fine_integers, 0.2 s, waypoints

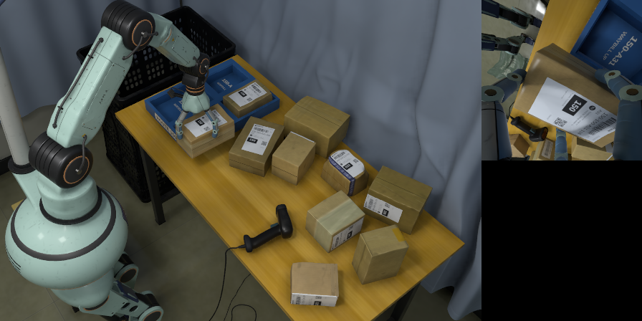R 451 110 166, -11 -10 -99, 99 -2 -11, 113, tips 0 -65 148, 56 30 147, -57 31 147. Base. Camera -182 -999 1467, 39 53 -76, 80 -60 -1
45115,10963,16582,-22231,-21998,2419,11329,0,-6513,14800,5584,3025,14699,-5729,3133,14723,0,0,0

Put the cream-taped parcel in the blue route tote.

47618,15652,16681,-22176,-22130,2299,9854,0,-5641,14876,3666,2163,14677,-3790,2321,14806,-16,1,0
